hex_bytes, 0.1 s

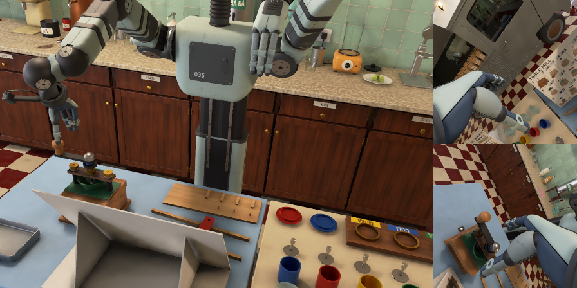R -365 496 862, 8 99 -15, 1 15 99, 81, tips 13 -11 103, 20 89 104, 5 90 105, -9 34 56. L 98 233 726, 0 100 0, 25 0 97, 81, tips 13 10 103, 18 -89 104, 3 -89 105, -11 -90 102. Base. Camera 776, 3 51 86, 100 -6 0

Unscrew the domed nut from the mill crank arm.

7A885683F7A6862976000800800800800800800800800800800800800800800800800800800000800800800800800800800800800800800800800800800
